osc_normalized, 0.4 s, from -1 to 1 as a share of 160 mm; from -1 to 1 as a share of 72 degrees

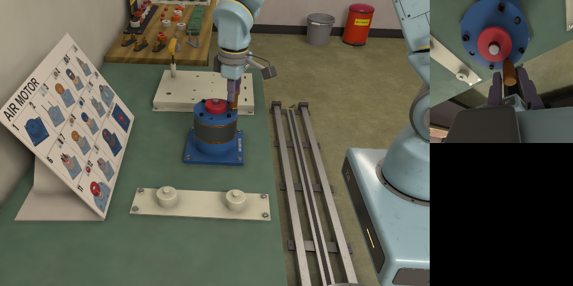R 455 -179 143, 0 0 -100, -34 -94 0, 26. Base. Camera 463 624 574, 3 -81 -58, -100 -5 2

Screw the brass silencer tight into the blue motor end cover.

[-0.068, -0.008, 0.000, -0.001, 0.000, 0.704, 0.28, 0.000, 0.000, 0.000]
